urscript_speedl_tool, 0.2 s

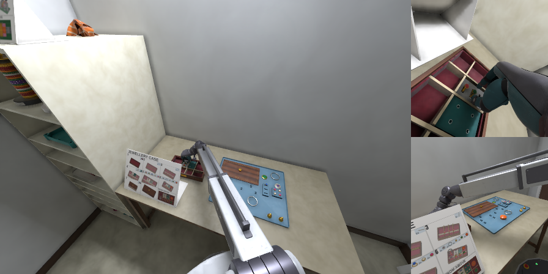R -160 874 761, -7 100 4, -96 -7 27, 4, tips 15 32 122, 15 66 123, 6 35 83, -9 31 74, -18 32 65. Base. Camera 934, 0 63 78, 100 0 0

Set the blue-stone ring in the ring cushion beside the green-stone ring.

speedl(in_tool([-0.003, -0.092, -0.112, 0.00, -0.01, 0.05]), a=5)
rq_move(242)
set_thumb([0.000, 0.000, 0.000])
set_index([0.002, -0.009, -0.003])
set_middle([0.000, 0.007, 0.006])
set_ring([0.003, 0.003, 0.006])
set_little([0.000, 0.003, 0.013])
set_base([0.000, 0.000, 0.00])
